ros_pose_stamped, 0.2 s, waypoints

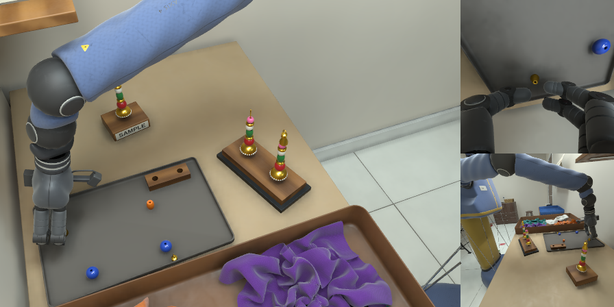R 1095 -208 37, 24 11 -96, -2 99 11, 19, tips 0 -21 159, 15 20 160, -15 20 160. Base. Camera 807 323 820, -9 -66 -75, -99 13 1
pose: {position: {x: 1.0953, y: -0.2081, z: 0.0370}, orientation: {x: -0.002, y: 0.991, z: 0.057, w: 0.121}}
gripper: {position: 0.0185}
thumb: {thumb_x: 0.0000, thumb_y: -0.0213, thumb_z: 0.1590}
index: {index_x: 0.0152, index_y: 0.0197, index_z: 0.1604}
middle: {middle_x: -0.0152, middle_y: 0.0197, middle_z: 0.1602}
base: {forward: 0.0000, left: 0.0000, turn_left: 0.000}

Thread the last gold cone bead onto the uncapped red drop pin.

pose: {position: {x: 1.0952, y: -0.2106, z: 0.0104}, orientation: {x: -0.002, y: 0.991, z: 0.055, w: 0.119}}
gripper: {position: 0.0194}
thumb: {thumb_x: 0.0000, thumb_y: -0.0212, thumb_z: 0.1590}
index: {index_x: 0.0152, index_y: 0.0198, index_z: 0.1604}
middle: {middle_x: -0.0152, middle_y: 0.0194, middle_z: 0.1594}
base: {forward: 0.0000, left: 0.0000, turn_left: 0.001}
